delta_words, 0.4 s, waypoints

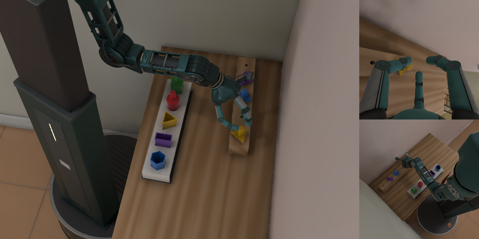R 202 1326 886, 51 64 -57, -43 -38 -81, 36, tips 0 -27 152, 23 13 153, -23 13 152. Base. Camera 2247, 0 83 56, 100 0 0

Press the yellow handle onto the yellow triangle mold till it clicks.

R down 19 tipaway 0 close 1t500500500i500500500m500500500 B500500500
